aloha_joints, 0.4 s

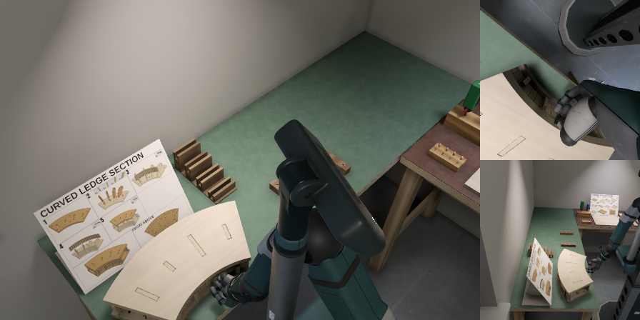R joints -101 27 139 -18 -164, -3 457 98, -1 93 -36, -16 -36 -92, 9, tips 21 45 81, 21 62 123, 4 74 126. Torso joints 697. Base. Camera -376 -60 1322, 45 49 -75, 74 -68 0
[-1.759, 0.469, 2.424, -0.320, -2.860, 0.09, 0.021, 0.045, 0.081, 0.021, 0.062, 0.123, 0.004, 0.074, 0.126, 0.697, 0.000, 0.000, 0.000]

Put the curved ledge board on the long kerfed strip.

[-1.769, 0.186, 2.375, 0.184, -2.849, 0.09, 0.021, 0.045, 0.081, 0.021, 0.062, 0.123, 0.004, 0.074, 0.126, 0.697, 0.000, 0.000, 0.000]
